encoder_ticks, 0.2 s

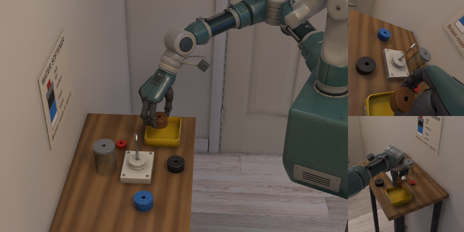R joints 104 45 -105 105 111 -47 -24, 525 -33 83, -1 0 -100, 25 97 0, 41, tips 15 17 124, 23 73 125, 6 74 126, -10 43 56, -22 42 51. Torso joints 634. Base. Camera -75 1007 985, 38 -71 -60, -88 -47 0
3226,2564,848,3244,3316,1513,1773,41,15,17,124,23,73,125,6,74,126,-10,43,56,-22,42,51,634,0,0,2048

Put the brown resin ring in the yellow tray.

3200,2599,851,3243,3313,1509,1731,26,15,31,122,23,68,124,6,67,123,-11,44,55,-21,41,51,634,0,0,2048
